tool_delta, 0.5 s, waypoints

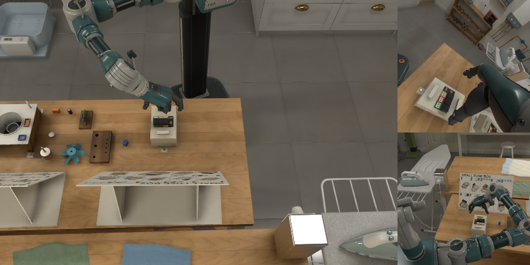R -102 1004 666, 1 100 0, 100 -1 3, 96, tips 15 -13 123, 24 105 124, 7 106 125, -10 40 66, -21 40 59. Base. Camera 1172, 2 87 49, 100 -2 0

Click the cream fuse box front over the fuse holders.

R500500486501500500500t500500500i500500500m500500500r500500500l500500501 B500500500
